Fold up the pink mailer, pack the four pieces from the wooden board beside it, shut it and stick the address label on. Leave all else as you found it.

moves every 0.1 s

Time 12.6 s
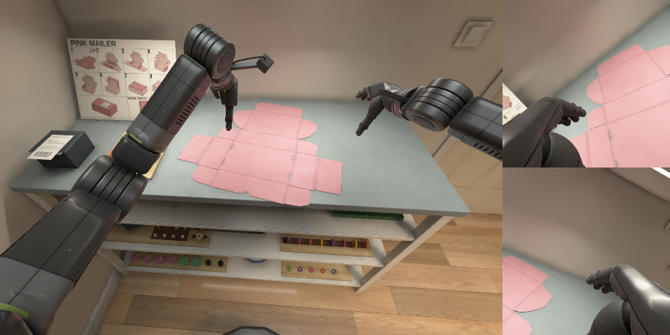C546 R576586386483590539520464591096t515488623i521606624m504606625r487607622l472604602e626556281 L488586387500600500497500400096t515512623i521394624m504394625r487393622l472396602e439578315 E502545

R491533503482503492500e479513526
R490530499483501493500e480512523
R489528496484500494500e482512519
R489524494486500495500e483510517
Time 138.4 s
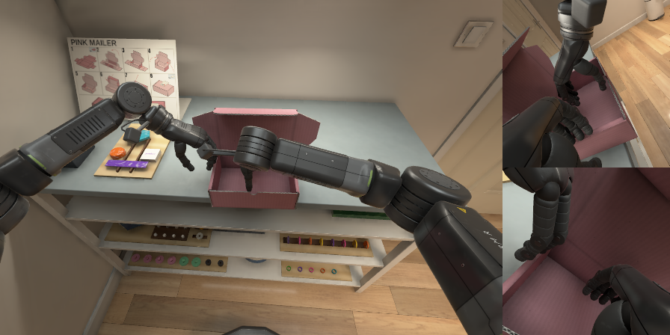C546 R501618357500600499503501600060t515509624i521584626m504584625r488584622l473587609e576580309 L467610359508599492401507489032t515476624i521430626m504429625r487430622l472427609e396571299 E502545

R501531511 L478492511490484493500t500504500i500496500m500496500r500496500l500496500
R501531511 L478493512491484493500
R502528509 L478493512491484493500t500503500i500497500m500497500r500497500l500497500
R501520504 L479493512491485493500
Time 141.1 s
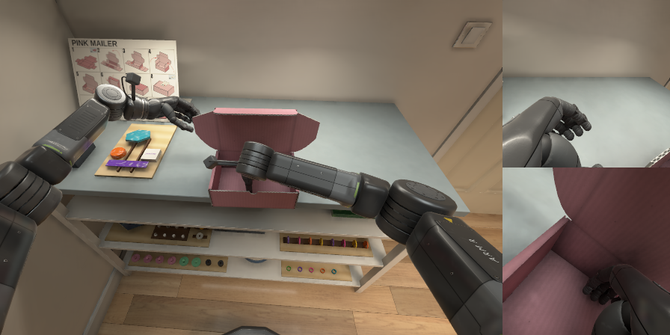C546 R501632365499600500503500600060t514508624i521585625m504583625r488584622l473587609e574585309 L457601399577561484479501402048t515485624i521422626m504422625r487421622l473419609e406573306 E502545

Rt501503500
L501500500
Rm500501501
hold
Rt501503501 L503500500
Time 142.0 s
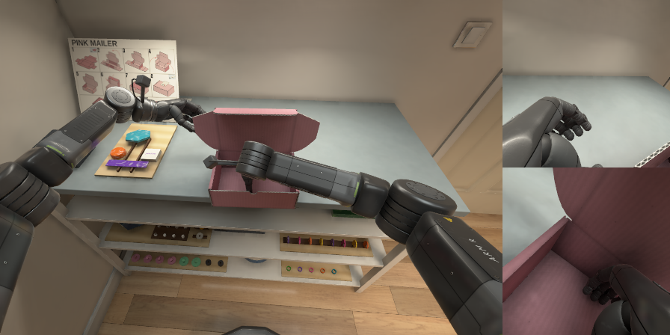C546 R501632365499600500503500600060t514508624i521585625m504582625r488584622l473587609e574585308 L463602398578561484480501402048t515485624i521422626m504422625r487421622l473419609e406574306 E502545

L516503488e492503494
L505502481e481502487
L501501477
L504500476
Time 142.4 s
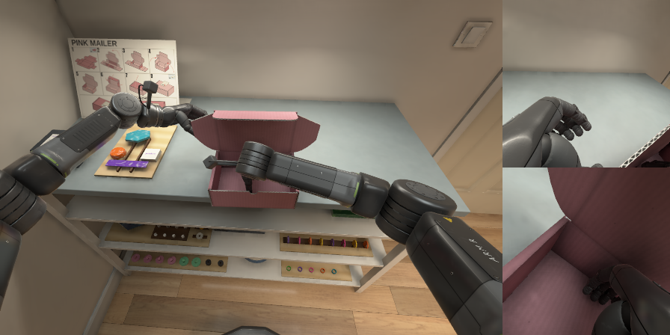C546 R501632364499600501503499600061t514508624i521585625m504582624r488584622l473587609e574585308 L468604391577562484480500402047t515484624i521422626m504422625r487421622l473419609e400575302 E502545

L509498478
Ri500500501 L514496480t502503501
L519496483t503505501
L523497487t505507501
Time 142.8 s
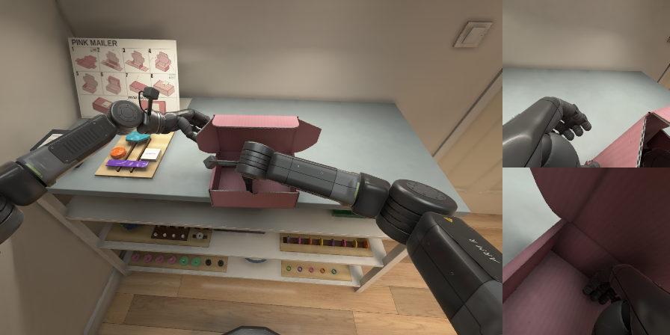C546 R501632364499600501503499600060t514508624i521584625m503582625r488584622l473587609e574585308 L472603384577562484480500402043t511480624i521422626m504422625r487421622l473419609e395574297 E502545

L525497492t506507501
L525498496t505502501i500503500m500503500r500503500l500502500
L522498499t502495500m500501500l500503500
L517497501t502483498i500507499m501503500r500506500l500506500
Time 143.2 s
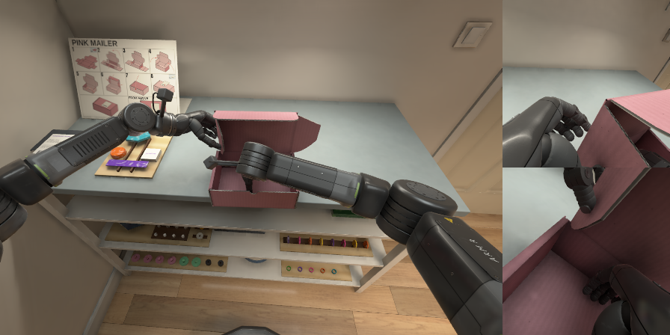C546 R501632365499600501503499600060t514508624i521585626m503583625r488584622l473587609e574585309 L481602381577562484479500402045t514484625i521424626m504424625r487423622l473421609e396574299 E502545

L513497502t502483497i500506499e505495505
L511499502t502491499m500503500
L509499503t502498500m500503500r500505500l500505500
L508500503i500501500r500505500l500505500
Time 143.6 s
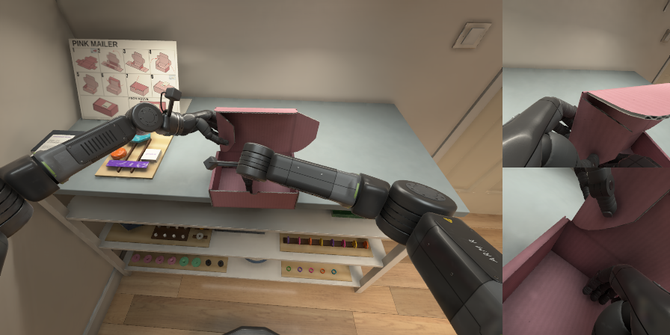C546 R501632365499600501503499600060t514508624i521585626m503583625r488584622l473587609e574586309 L485602381577562484479500402028t514471623i521430625m504426625r487428622l473425609e398573301 E502545

L507500504t501498500i500502500m500502500
L506501503m500502500r500503500l500503500
L505501503t501496500i500502500
L504500502t501495499i500503500m500502500r500502500
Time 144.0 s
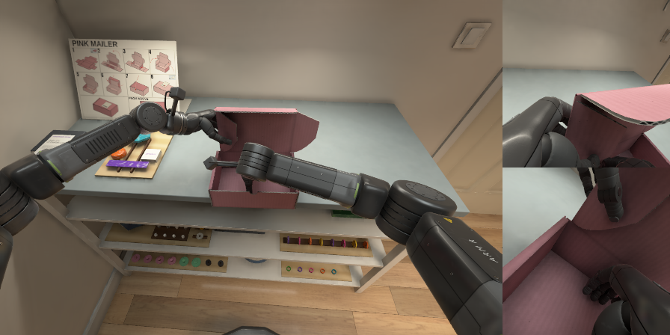C546 R501632365499600501503499600060t514508624i521585626m503583625r488584622l473587609e574586309 L487602382577562484479500402026t514471623i521432625m504429625r487433622l473431609e399573302 E502545

L504500502t502493499i500503500m500503500l500502500
L504500502t502492498i500504499m500503499r500502500
L504500503t502492498i500504499m500503499r500502500l500502500
L503500503t501492498i500505499m500503499r500502500l500502500
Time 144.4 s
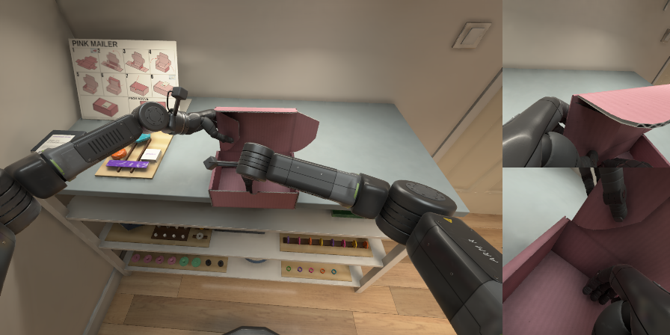C546 R501632365499600501503499600060t514508624i521585626m503583625r488584622l473587609e574586309 L488602382577562484479500402017t515466622i521436624m504432624r487435622l473433609e400573303 E502545

Lt501493498i500505499
Lt501492498m500503500r500501500l500502500
Lt501492498i500505499m500503500r500502500
Lt501492498i500506499m500503500l500502500
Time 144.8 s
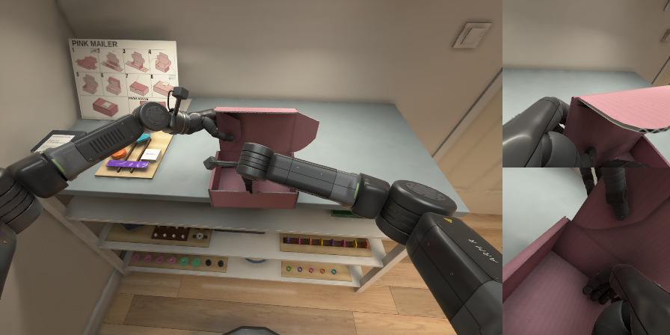C546 R501632365499600501503499600060t514508624i521585626m503583625r488584622l473587609e574586309 L488602383577562484479500402011t515462622i521438624m504435624r487437622l473435609e400573303 E502545

Lt501492497i500507498m500503499r500502500
Lt501491497i500508498m500503499r500502500l499502500
L501500501t501490497r500502500l499502500
hold
Lt501487495i499510497m500502500r500501500
L499498501t502485494i499511496m500503500r500502500l500502500
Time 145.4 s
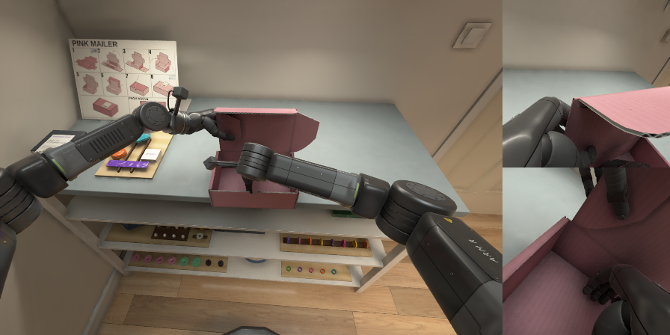C546 R501632365499600501503499600060t514508624i521585626m503583625r488584622l473587609e574586309 L488602383577562484480500402005t515460622i521440624m504440623r487440622l472438609e401573303 E502545

L497497501t502484494i499512496
L495495501t502483493i500514495m500504499r500502500
L493494501t501486495i500511497m500503499l500501500
L492493501t500496498i500504498m500501499r500499500l500499500
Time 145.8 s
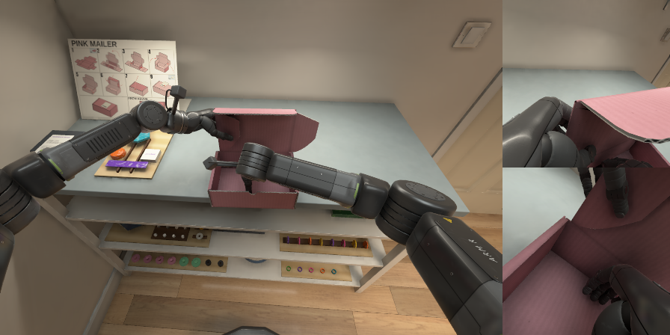C546 R500632364499600501503499600060t514508624i521585626m504582625r488584622l473587609e574586308 L487601382577562483479499402005t515459622i521439625m504440624r487442622l472440609e399573302 E502545

L491492501t500500499i499501500m500501500r500499500l500499500
L491492501t500501500i499500500m500499500
L492494500i500501500m500500499
L494496500i500500499m500499499r500499500l500499500
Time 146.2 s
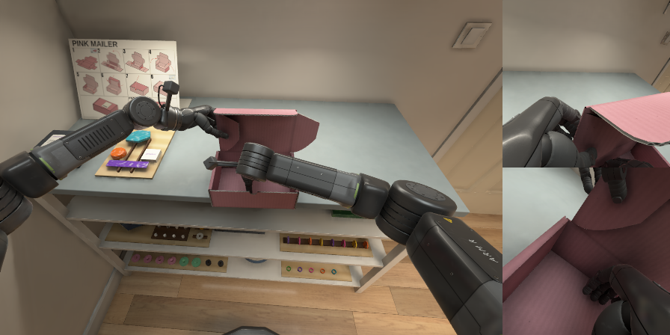C546 R501632365499600501503499600060t514508624i521585626m504583625r488584622l473587609e574586309 L484598382577562484479500402010t514463623i521437625m504439624r487441622l472439609e398572301 E502545

L495496501t500500499i500499499m500499500r500497500l500497500
L492493501t500508499i500493499m500492500r500490500l500491500
L488490502t501506500i500496500m500495501r500494500l500494500
L484487503t501512501i500492500m500492501r500491500l500491500
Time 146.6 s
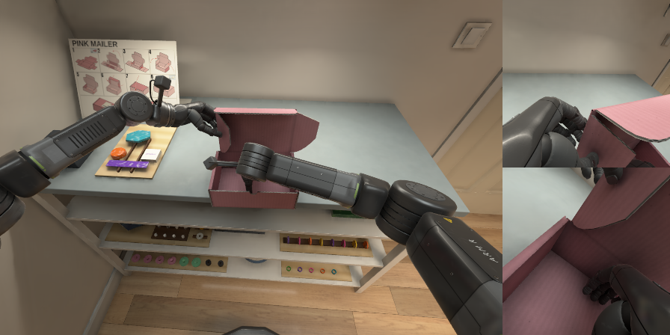C546 R501632365499600501503499600060t514508624i521585626m503583625r488584622l473587609e574586309 L479595382577562484479500402023t514470623i521432625m504433624r487433622l472432609e396571300 E502545

L482486504t501511501i500496501m500496501r500495500l500495500
L481484505t501513501i500491501m500491501r500491500l500491500
L482485504t500507501i500495501
L489490503m500496500
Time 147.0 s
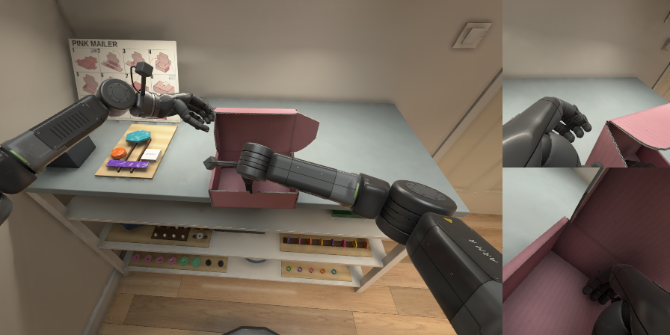C546 R501632365499600501503499600060t514508624i521585626m503583625r488584622l473587609e574586309 L472590383577562484479500402043t515482624i521424626m504425625r487425622l472423610e394569299 E502545

Lm500499500
L501500501
hold
hold
R503503495 L493504481501498507500e482489486
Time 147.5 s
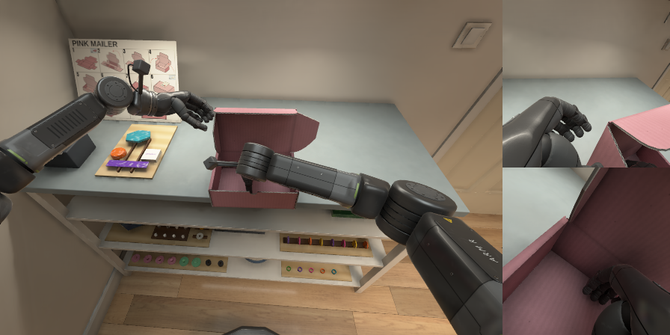C546 R501632365499600501503499600060t514508624i521585626m503583625r488584622l473587609e574586309 L471589384577562484479500402044t515483625i521424626m504424625r487424622l472422610e394568299 E502545

R503488493t501501501i500501500m501502501r500501500l500501500 L486509462503497514500t500502500i500498500m500498500r500498500l500497500e467479472
R504468488t501498500m500502500r500502500l500502500e508485505 L481510450504496517500e463478464
R504449482501500501500t500499500i500499499m500501499r500501500l500500501e510478506 L483508448504497517500
R507443479m500500499l500499500e512476506 L484508447504497517500
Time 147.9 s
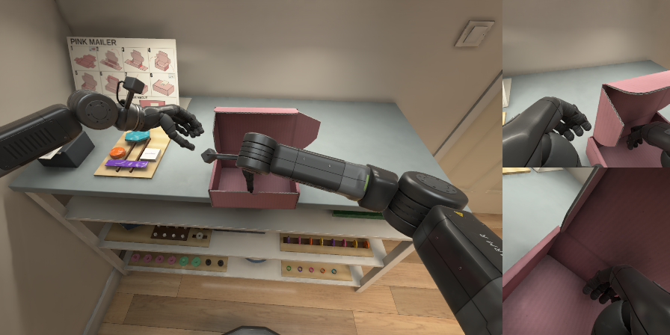C546 R502621359499600500503500600062t515508624i521585626m504585625r488586622l472589609e577580309 L464593365563577491485501401048t515484625i521422626m504422625r487422622l472419610e381560284 E502545

R511446479501498501500 L488510450504497518500t500502500i500498500m500498500r500498500l500498500
R525461480500492500500 L499512458503497519500r500497500
R541476481499486499500t500502500i500499500m500498500r500498500l500499500 L514510469502497518500t500502500m500498500
R553489482499482499500t500506500i500497500m500499500 L534508484501497517500
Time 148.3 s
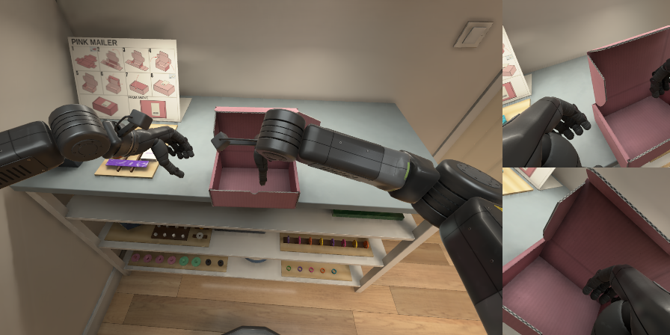C546 R511604352499600501493499600061t515509624i521584625m504584625r488585622l473587609e590574308 L462598349542591498489502401051t515486625i521420626m504420625r487419622l472417610e376557278 E502545

R557496482499481500500t500502500i500499500 L549506496501497516500t500502500i500498500m500498500r500498500l500498500
R557499482499480500500e562492459 L556505503500497515500t500502500m500498500
R556499483499480500500t500500501i500499500m500498500r500498500l500498500 L557504505500498514500t500502500i500498500m500498500
R554498485500480501500t500504500i500497500m500499500 L555503506500498514500t500503500i500497500m500497500r500497500l500498500e563493552
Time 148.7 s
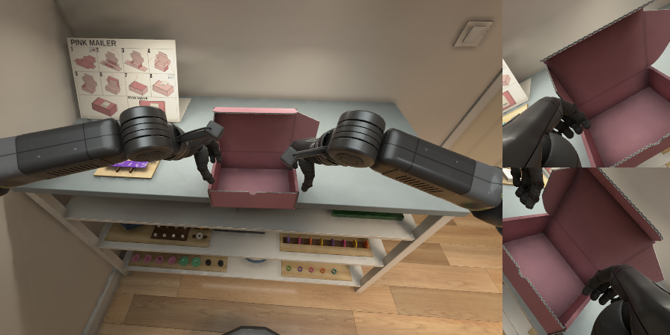C546 R531604346499600500469500595057t515511624i521583625m504584625r488584622l473586609e614571292 L479600349524597499493501400055t515488625i521419626m504418625r487418622l472415610e393557300 E502545

R552499489499480502500t500501500i500499501m500499501 L555505506500498514500e568492546
R545499500497482506500t500504499i500497500 L554509507500497513500e571494538
R536499513496484510500t500500499i500499500m500498500r500498500l500498500 L548515509500498511500e565500527
R526499524495486514500t500503500i500498500m500499500 L532524512500499508500e545509515
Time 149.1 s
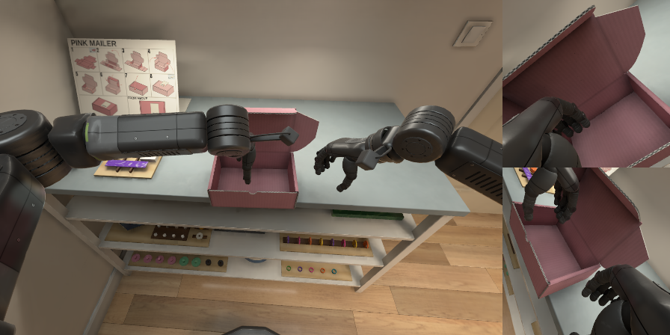C546 R552604345492600496443498582051t515515624i521580625m504582625r488582622l473583609e627568276 L502605353503600499496499400060t515490625i521416626m504416625r487415622l472413610e420555316 E502545

R519499531495488515500t500508500i500496500m500497500r500497500l500497500 L516531513501499504500e525515506
R514499534495489516500t500501500i500499500m500499500 L504534512e513516502
R512499535494491516500t500508499i500495499m500497499 L500532511
R510499536493495517500t500496500i500501500m500498500 L499530511
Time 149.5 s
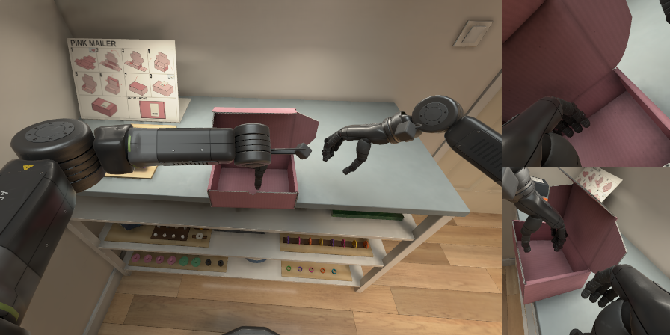C546 R558603358471595485432490573044t515519624i521577625m504580625r488579622l473581609e623571280 L507618358500600500497500400060t515490625i521416626m504416625r487415622l472413610e428561317 E502545

R508499538492500517500 L500531511
R504500536492506515500 L500530511
R499500533492511513500 L499530510
R495499528491514510500 L498523506
